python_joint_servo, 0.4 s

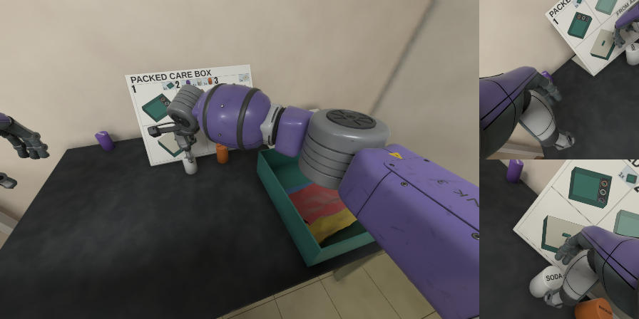R joints 115 -4 -88 61 59 -60 43, 620 170 81, 0 0 -100, 88 48 0, 56, tips 15 11 124, 24 82 126, 6 83 125, -10 40 66. L joints 150 98 -96 126 78 -80 36, 419 398 218, 0 0 -100, -99 -15 0, 60, tips 15 -9 124, 21 -84 126, 4 -84 126, -12 -85 121. Torso joints 356. Base. Head 0 42. Camera 191 0 441, 74 0 -67, 0 -100 0
right.servo_j([2.013, -0.074, -1.542, 1.057, 1.035, -1.046, 0.747])
right.gripper.move(0.056)
right.move_thumb(0.015, 0.011, 0.124)
right.move_index(0.024, 0.082, 0.126)
right.move_middle(0.006, 0.083, 0.125)
right.move_ring(-0.010, 0.040, 0.066)
left.servo_j([2.614, 1.715, -1.671, 2.201, 1.357, -1.403, 0.635])
left.gripper.move(0.060)
left.move_thumb(0.015, -0.009, 0.124)
left.move_index(0.021, -0.084, 0.126)
left.move_middle(0.004, -0.084, 0.126)
left.move_ring(-0.012, -0.085, 0.121)
torso.move(0.356)
base.move(0.000, 0.000, 0.000)
head.move(0.001, 0.739)

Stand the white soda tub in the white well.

right.servo_j([1.982, -0.077, -1.553, 1.046, 1.008, -1.021, 0.755])
right.move_ring(-0.010, 0.040, 0.067)
left.move_thumb(0.015, -0.008, 0.124)
left.move_middle(0.004, -0.085, 0.125)
head.move(0.001, 0.737)
